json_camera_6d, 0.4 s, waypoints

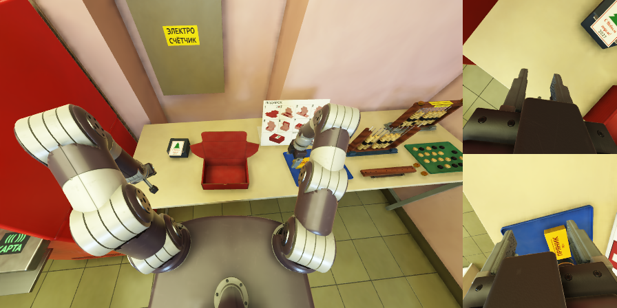R 342 29 869, 1 57 82, -7 -82 57, 82. L -397 100 732, -26 19 94, 83 -46 33, 38. Base. Head 0 54. Camera 850, 0 -58 -81
{"right": {"position": [0.342, 0.029, 0.869], "rotation": [-0.998, 0.059, -0.033, -0.067, -0.819, 0.570], "gripper": 0.082}, "left": {"position": [-0.397, 0.100, 0.732], "rotation": [-0.498, -0.866, 0.039, 0.826, -0.460, 0.326], "gripper": 0.038}, "base": [0.000, 0.000, 0.000], "head": [0.001, 0.949]}

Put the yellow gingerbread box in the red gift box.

{"right": {"position": [0.345, 0.029, 0.872], "rotation": [-0.998, 0.057, -0.036, -0.067, -0.818, 0.571], "gripper": 0.082}, "left": {"position": [-0.393, 0.099, 0.732], "rotation": [-0.496, -0.867, 0.038, 0.826, -0.458, 0.329], "gripper": 0.038}, "base": [0.025, -0.072, 0.015], "head": [0.000, 0.949]}
